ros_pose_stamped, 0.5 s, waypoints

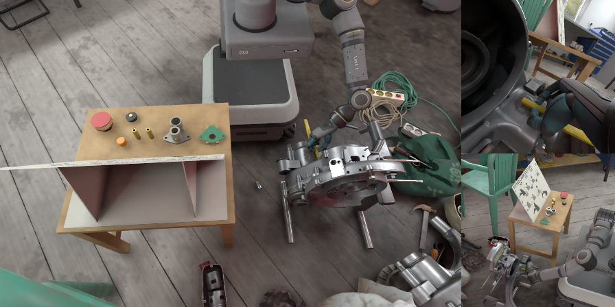R 450 192 300, 45 -13 -88, 9 -98 19, 1, tips 15 29 90, 16 47 92, 6 38 52. Base. Camera 881 -108 1099, -48 1 -88, 4 100 -1
pose: {position: {x: 0.4499, y: 0.1923, z: 0.3002}, orientation: {x: 0.968, y: 0.066, z: 0.227, w: 0.083}}
gripper: {position: 0.0006}
thumb: {thumb_x: 0.0154, thumb_y: 0.0290, thumb_z: 0.0902}
index: {index_x: 0.0157, index_y: 0.0468, index_z: 0.0917}
middle: {middle_x: 0.0055, middle_y: 0.0377, middle_z: 0.0525}
base: {forward: 0.0000, left: 0.0000, turn_left: 0.000}

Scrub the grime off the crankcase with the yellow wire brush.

pose: {position: {x: 0.4539, y: 0.1909, z: 0.2981}, orientation: {x: 0.968, y: 0.066, z: 0.227, w: 0.082}}
gripper: {position: 0.0000}
thumb: {thumb_x: 0.0172, thumb_y: 0.0520, thumb_z: 0.0742}
index: {index_x: 0.0207, index_y: 0.0249, index_z: 0.0720}
middle: {middle_x: 0.0055, middle_y: 0.0378, middle_z: 0.0524}
base: {forward: 0.0002, left: 0.0000, turn_left: 0.000}
